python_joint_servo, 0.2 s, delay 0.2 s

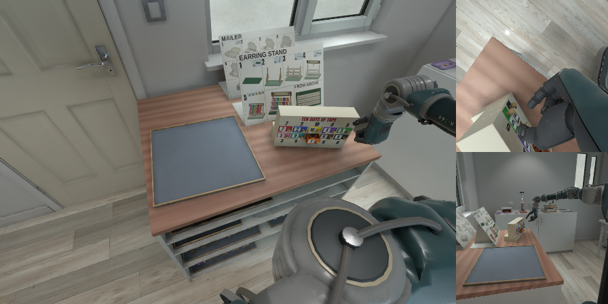R joints 87 134 -97 89 -95 67 -14, 93 -751 966, 60 -48 -65, -64 21 -74, 15, tips 15 25 125, 15 67 126, 6 43 75, -10 40 66, -21 39 60. Torso joints 708. Base. Head -50 48. Camera 99 -67 1428, 43 -51 -74, -77 -64 0
arm.servo_j([1.512, 2.330, -1.686, 1.557, -1.660, 1.164, -0.238])
arm.gripper.move(0.015)
arm.move_thumb(0.015, 0.025, 0.125)
arm.move_index(0.015, 0.067, 0.126)
arm.move_middle(0.006, 0.043, 0.075)
arm.move_ring(-0.010, 0.040, 0.066)
arm.move_little(-0.021, 0.039, 0.060)
torso.move(0.708)
base.move(0.000, 0.000, 0.000)
head.move(-0.872, 0.833)

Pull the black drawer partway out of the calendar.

arm.servo_j([1.420, 2.295, -1.715, 1.570, -1.743, 1.167, -0.389])
arm.gripper.move(0.013)
arm.move_thumb(0.015, 0.027, 0.125)
arm.move_middle(0.006, 0.044, 0.074)
arm.move_ring(-0.010, 0.041, 0.066)
arm.move_little(-0.021, 0.040, 0.060)
